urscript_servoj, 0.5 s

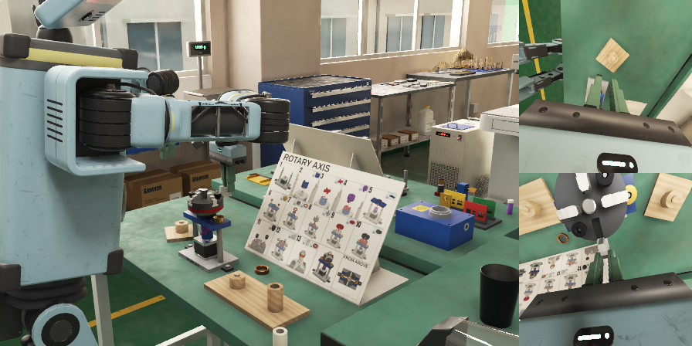R joints 93 12 -93 87 84 -85 78, 451 -5 194, 0 0 -100, 5 100 0, 10. L joints 82 45 -70 120 83 -102 -20, 384 195 258, 0 0 -100, 100 -2 0, 15. Torso joints 508. Base. Camera -389 -1135 643, 62 73 -28, 76 -65 -2
servoj([1.6255, 0.2120, -1.6223, 1.5099, 1.4633, -1.4904, 1.3579]) # right
rq_move(231) # right
servoj([1.4387, 0.7936, -1.2222, 2.0875, 1.4446, -1.7874, -0.3469]) # left
rq_move(220) # left
set_torso([0.508])
set_base([0.000, 0.000, 0.0000])

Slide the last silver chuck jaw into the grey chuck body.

servoj([1.6294, 0.2164, -1.6187, 1.5199, 1.4739, -1.5021, 1.3569]) # right
rq_move(254) # right
servoj([1.4390, 0.7946, -1.2216, 2.0907, 1.4451, -1.7878, -0.3449]) # left
set_base([0.000, 0.000, -0.0001])
